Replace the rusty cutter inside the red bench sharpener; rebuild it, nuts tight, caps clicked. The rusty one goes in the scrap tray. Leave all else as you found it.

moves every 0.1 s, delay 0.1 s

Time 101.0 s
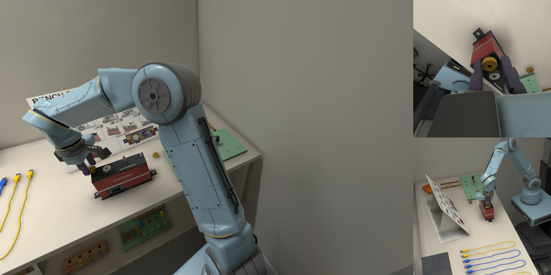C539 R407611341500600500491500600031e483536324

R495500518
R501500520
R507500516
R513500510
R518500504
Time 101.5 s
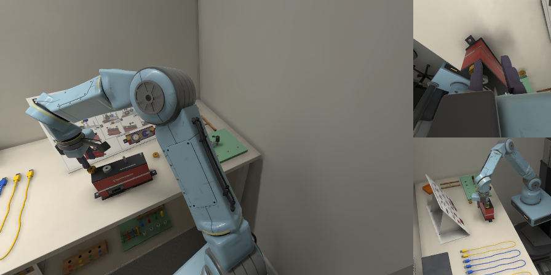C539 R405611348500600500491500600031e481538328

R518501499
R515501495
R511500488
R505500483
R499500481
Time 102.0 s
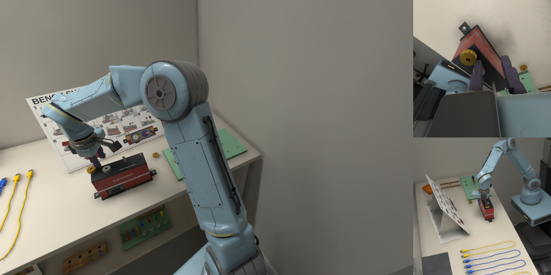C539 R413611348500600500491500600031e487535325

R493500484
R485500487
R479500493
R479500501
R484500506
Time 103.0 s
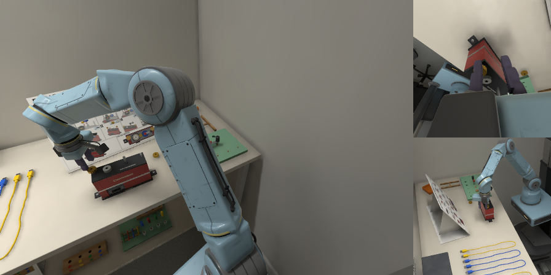C539 R404611347500600500491500600031e481538328

R517501504
R518501500
R515500495
R511500488
R505500483
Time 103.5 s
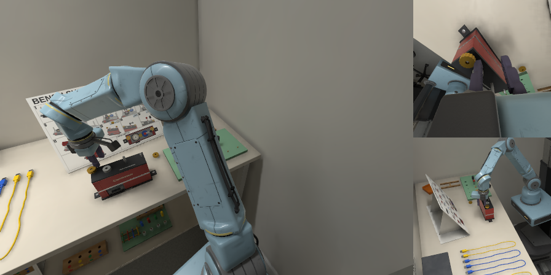C539 R411612349500600500491500600031e486536326

R500500481
R493500484
R485500487
R479499493
R479500501
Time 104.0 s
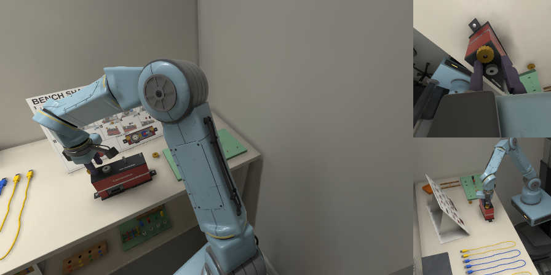C539 R411612342501600500491500600031e486534324

R484500506
R488500513
R495500518
R501500519
R507500515
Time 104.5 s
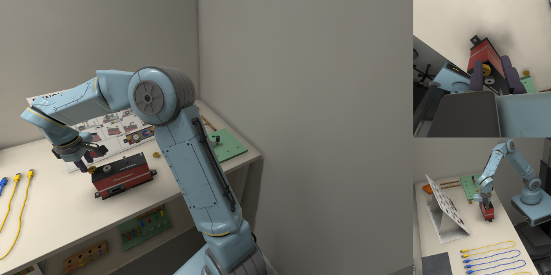C539 R404612345500600500491500600031e481538327

R513500510
R518500504
R518500500
R516499495
R514498489
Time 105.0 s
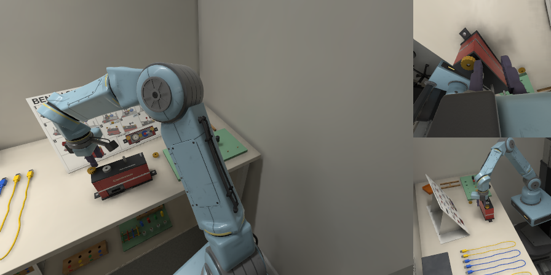C539 R410612350500600500491500600031e485536327

R509498483
R502499480
R493500483
R485500488
R486500495e490506506
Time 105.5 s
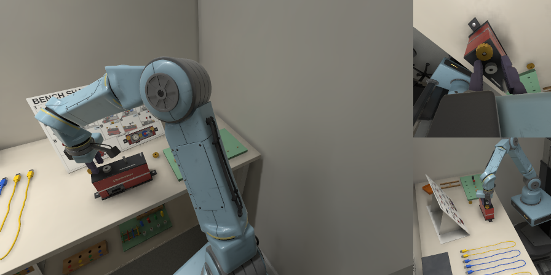C539 R413611342500600500491500600031e487533322

R493500498
hold
hold
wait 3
R500504502
R499507503500500500483
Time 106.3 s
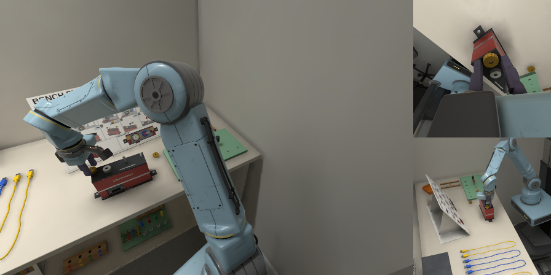C539 R409611340500600500491500600031e485535323

R499506503
hold
hold
hold
hold
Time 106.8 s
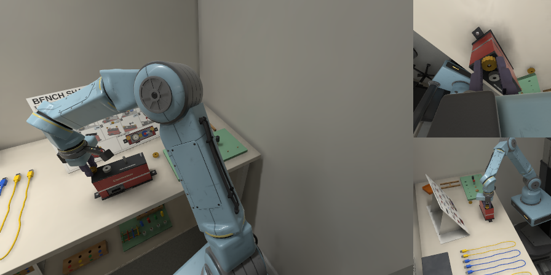C539 R409613341500600500491500600023e484535325

R500501500500504500500
R498501500500522500500
R496501501500541500500
R496501502500550500500
R496501502500551500500
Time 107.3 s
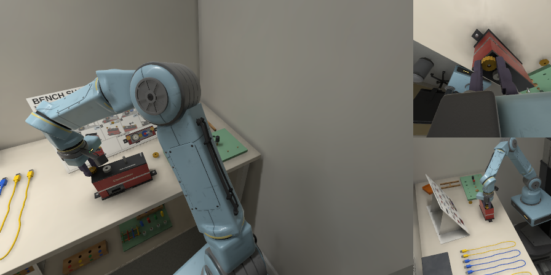C539 R408613341500600500522500597023e483535323

R496501503500552500500
R497501503500553500500e494501495
R498501504499552500500
R498501504499552500500
R499501504500552500500
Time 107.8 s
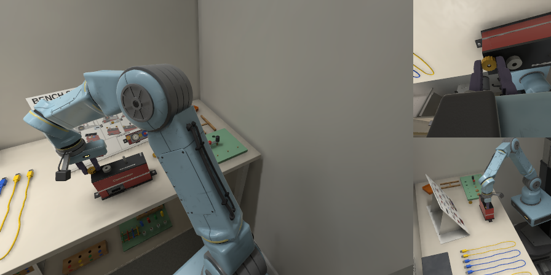C539 R406613343500600500593500537023e479535319

R500501504500551500500
R501501504500552501500
R502501504500552501500
R502501503499552501500
R503501503499552501500
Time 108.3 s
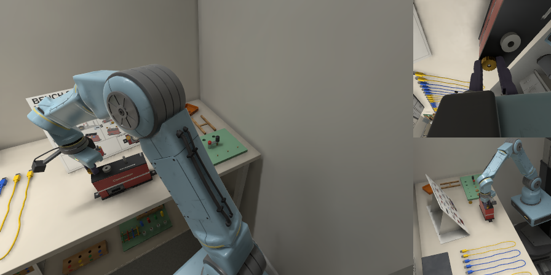C539 R406613346500600500583500445023e476534314

R503501502500552500500
R503501501500552500500
R504501500500553500500e500498493
R505501500500549500510
R503500500500531501506
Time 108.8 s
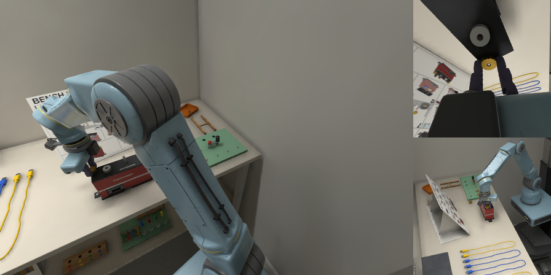C539 R408613347500600500502500400023e475533309

R501500499500512501500
hold
hold
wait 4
R500498501
R500495502
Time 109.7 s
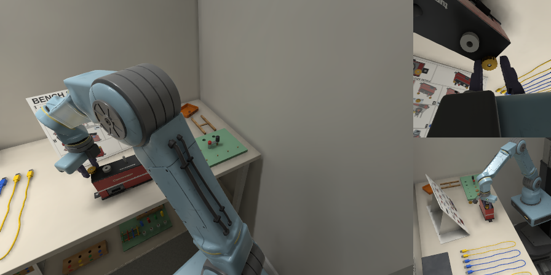C539 R409613347500600500474500403029e476533308

R501491502
R503489503500500500503
R511489513
R520490525500499500500
R527489533500493500500
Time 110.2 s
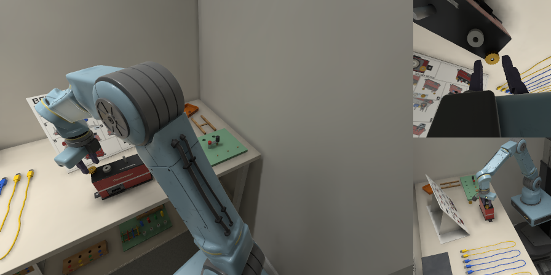C539 R411608350500600500474500403032e478532308

R530488536500486500500
R532492538500479499500
R532499539500473499500
R530509538500471500500
R529518536500470500500
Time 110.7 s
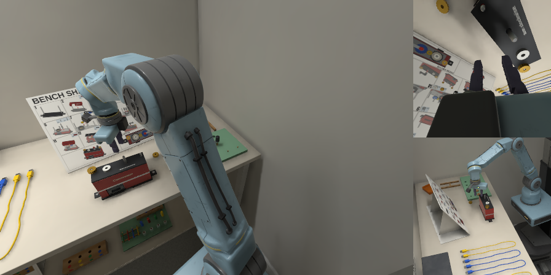C539 R428604369500600500504500400032e485531314

R526528530501471500500
R522536526501470500500
R517542521500470500500e504511527
R513543517500472500500e503512527
R509535511501478500500e501510520
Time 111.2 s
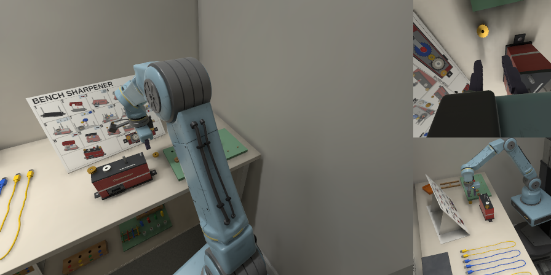C539 R441620384500600500557500418032e488535327

R506526506501484500500
R503513502500492500500
R501504501
hold
R500500500500500499500
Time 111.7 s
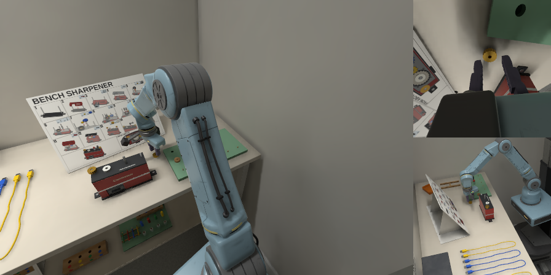C539 R444632388499600500575500434032e488539333

hold
hold
hold
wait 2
R499510500
R499518500
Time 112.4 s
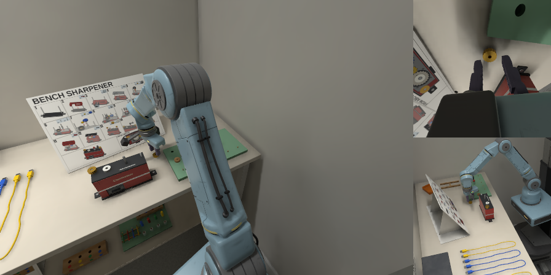C539 R444632388500600500575500434032e488539333

R501516500
R503507499
R502502499
hold
hold
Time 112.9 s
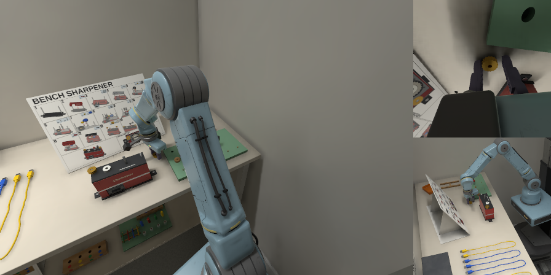C539 R444638387500600500575500434032e487541335

R500500500500500500485
hold
hold
hold
hold
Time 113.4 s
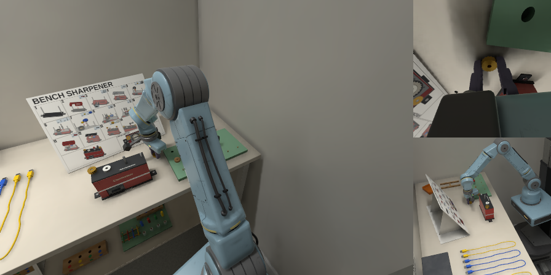C539 R444638387500600500575500434024e487541335

hold
R500500500500500500492
hold
hold
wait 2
R500496500
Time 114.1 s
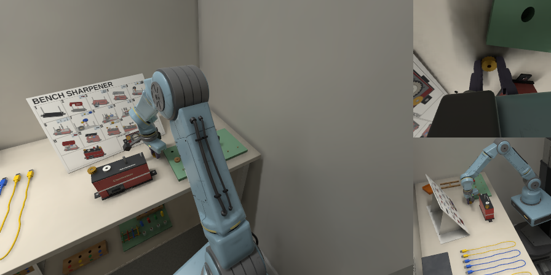C539 R444638387500600500575500434023e487541335

R500490500
R500477498
R499467496500497500500
R499464493500482500500
R499467491500466500500
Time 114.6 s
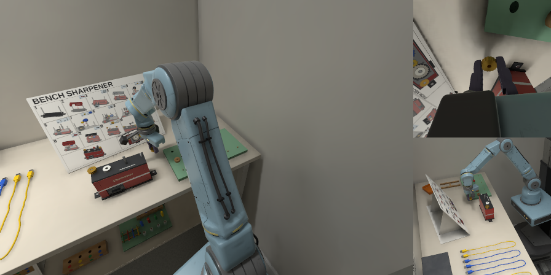C539 R444627386500600500579500438023e489537331

R499469487500456500500
R499472483500454500500
R499475480500454500500
R498478478500453500500
R498481475500453500500e513492486
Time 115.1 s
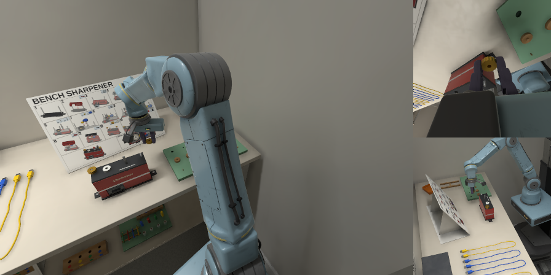C539 R443612378500600500599500515023e496532324

R497484473500453500500e513492485
R498487471500454500500
R497492470500455499500
R498497476500464500500
R498501485500475500500
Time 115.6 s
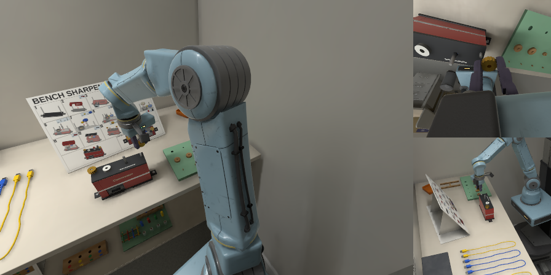C539 R442605363500600500554500584023e501527315

R500502492500487500500
R500501497500496500500
hold
R500500501500500500500
hold
R500500500
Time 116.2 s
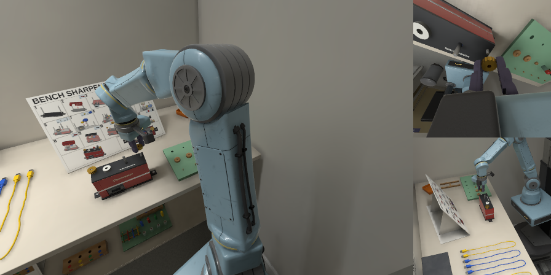C539 R442605360500600500538500592023e502526313

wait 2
R499508500
R499515500
R499514500
R500510500
R500508500
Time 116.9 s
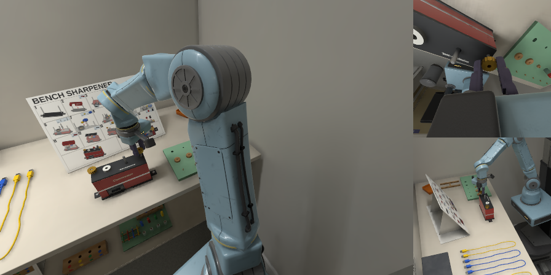C539 R441610360500600500538500592023e501527314

R500505500
R500502500
hold
hold
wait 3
R500501500500500500510
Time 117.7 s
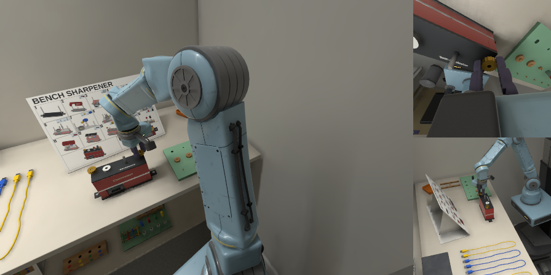C539 R441612360500600500538500592023e501527315

R500501500500500500508
hold
hold
R500499500
R500496500
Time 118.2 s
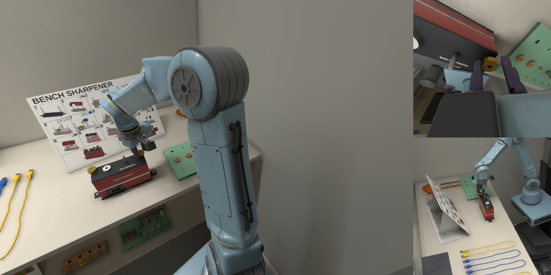C539 R441612360500600500538500592031e501527316

R497495502
R491497506
R490500512
R496500516
R504500518
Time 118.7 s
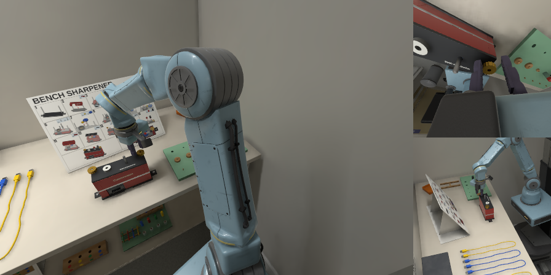C539 R438611363500600499538500592031e500528318

R510500517
R513501510
R516501503
R518501496
R518501491
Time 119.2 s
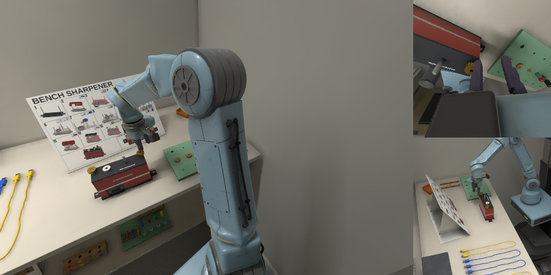C539 R443611368500600500539500592031e501529320

R512500487
R505500484
R497500482
R491500483
R486500488
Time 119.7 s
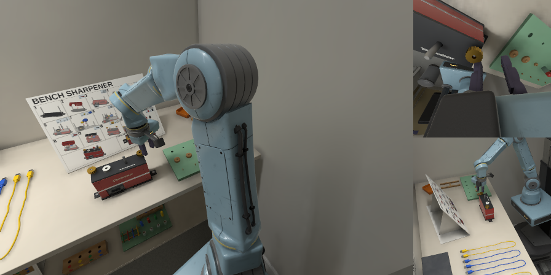C539 R447611362501600500539500592031e503526313

R481500496
R480500505
R484500509
R489500512
R496500516
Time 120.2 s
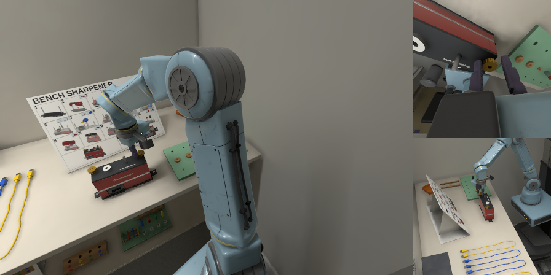C539 R439611361500600500538500592031e500528317

R504500518
R510500517e505502509
R513501510
R516501503
R518501495
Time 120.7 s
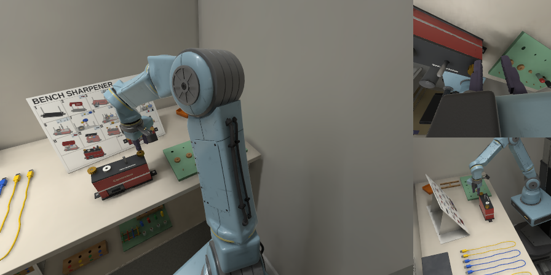C539 R442611368500600500539500592031e501530321

R517501491
R512500488
R504500484
R497500481
R491500482
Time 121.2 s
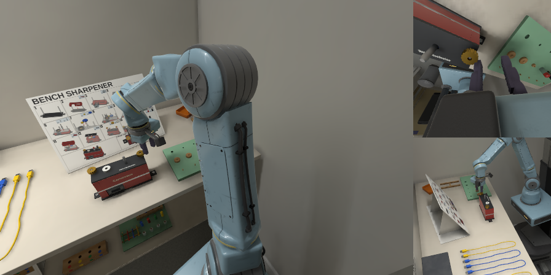C539 R447612363500600500539500592031e504527315

R486500489
R482500497
R480500505
R483500509
R489500512
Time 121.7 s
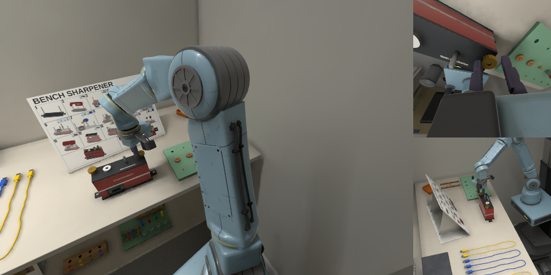C539 R440612360501600500538500592031e501527316

R496500516
R503500518
R510500517
R513500510
R516500502
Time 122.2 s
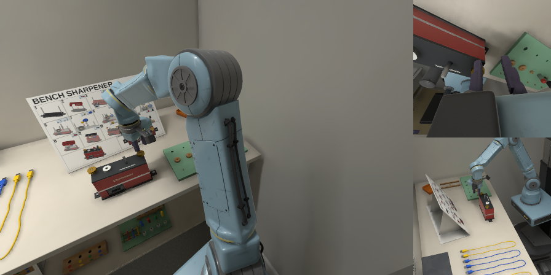C539 R440612368500600500538500592031e500530321

R518500495
R516500491
R512500488
R507498483
R500498480
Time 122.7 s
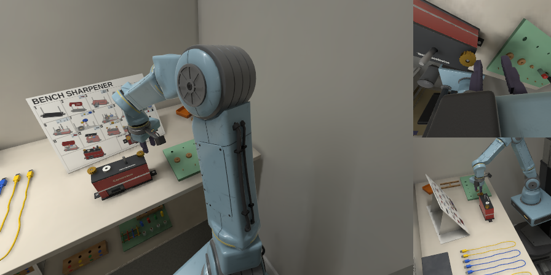C539 R448612365500600500539500592031e503527316

R492498480
R487500487
R482500496
R485500502
R492500501
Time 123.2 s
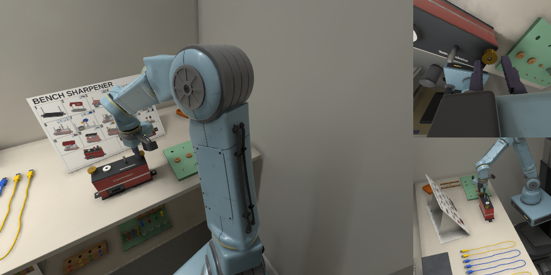C539 R442611359500600500538500592031e502526313

hold
hold
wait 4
R501504502
R502507504500500500483
hold
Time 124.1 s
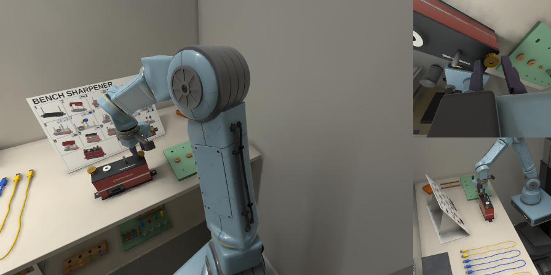C539 R441612359500600500538500592031e501527315

hold
hold
hold
hold
R500501501500503500500
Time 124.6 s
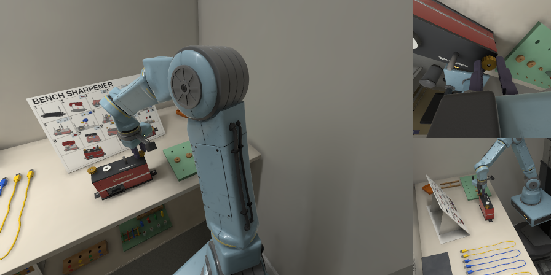C539 R441613360500600500538500592023e501527316

R498501502500521500500
R497501503500541500500
R497501504500551500500
R497501504500553500500e495501500
R498501505500553500500e496501500
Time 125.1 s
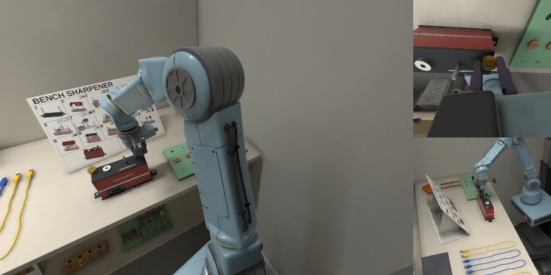C539 R440613361500600500578500562023e499528315

R499501505500554500500e495501499
R500501506500555500500
R501500506500556500500
R502500505500555501500
R503500504500554501510
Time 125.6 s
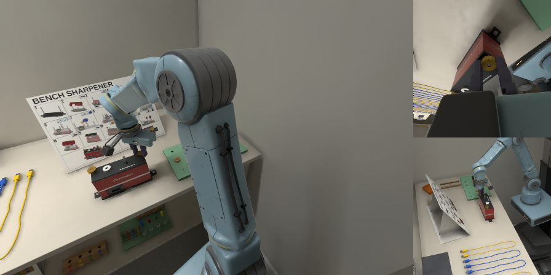C539 R440613363500600500595500468023e496528314

R502500503500537500506
R502500502500516500500
R501500500
hold
hold
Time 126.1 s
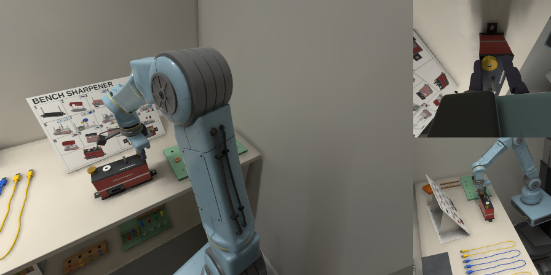C539 R441613365500600500565500424033e495528313

hold
hold
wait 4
R499498501
R499496502
R499492501
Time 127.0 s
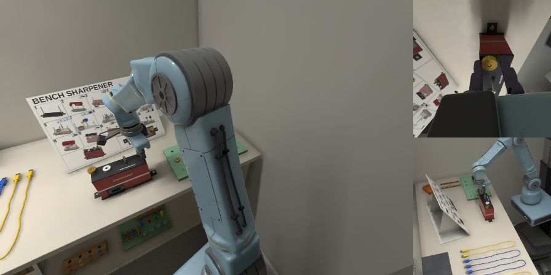C539 R440612365500600500565500424029e495528313

R502489502
R515491508500502500500
R530496516500503500500
R541502520500504500500
R545506522500504500494
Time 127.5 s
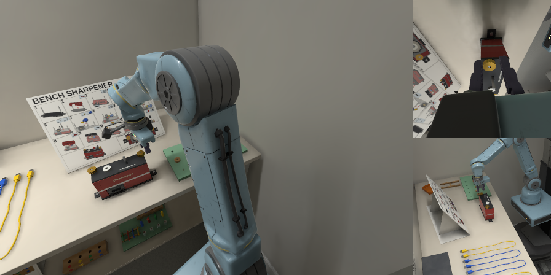C539 R447609369500600500563500423029e498527312

R547508524500504500500
R547508524500504500500
R547509524500505500500
R547510524500505499500
R546510523500504499500
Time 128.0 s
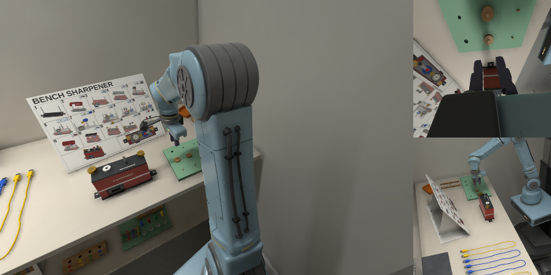C539 R472613381499600500557501418023e504526314

R546511523500504500500e514504515
R546512523500504500500
R544512523500504500500
R535511518500503500500
R525510512500503500500
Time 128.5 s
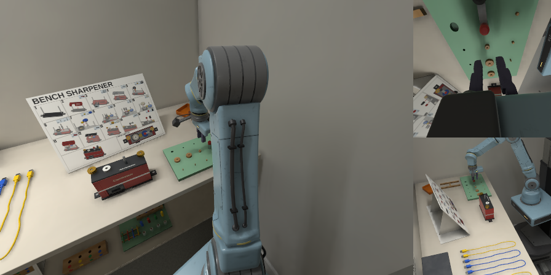C539 R497619393500600500551500414023e511529322

R512506506
R504502502
hold
hold
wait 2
R499499500
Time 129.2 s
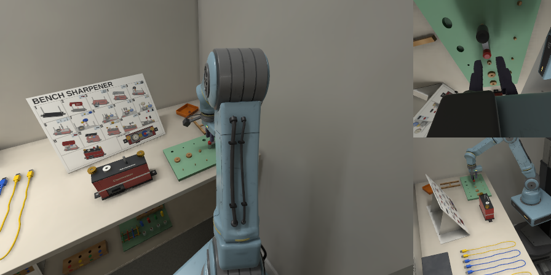C539 R504622396500600500548500412023e513530326

hold
hold
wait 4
R500507500
R500514501
R500517501
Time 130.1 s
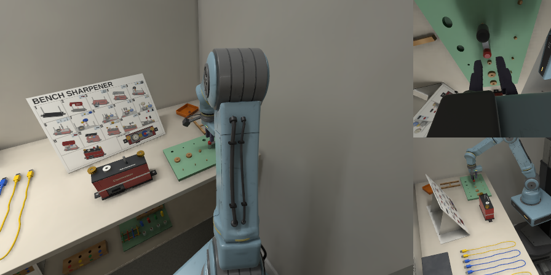C539 R503622397500600500548500412023e512530326

R501517500
R500518500
R500517500
R501511499
R501505498
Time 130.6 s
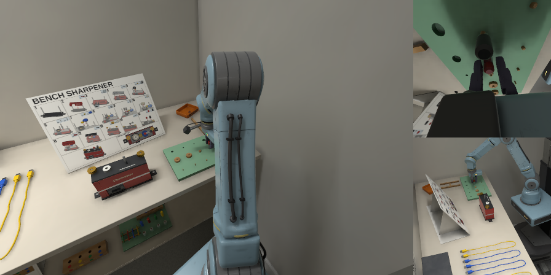C539 R504632397500600500548500412023e512533331

hold
hold
R500500500500500500487
hold
hold
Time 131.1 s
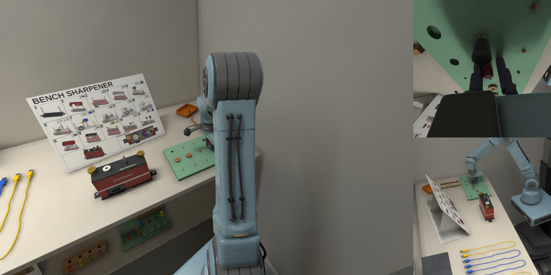C539 R504633396500600500548500412022e512533331

hold
hold
hold
R500500500500500500490
hold
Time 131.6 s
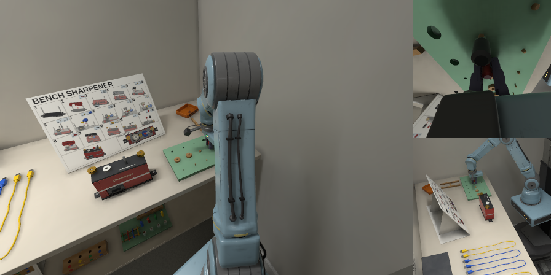C539 R504633396500600500548500412015e512533331

hold
hold
hold
R500495500
R500490500
R501483500
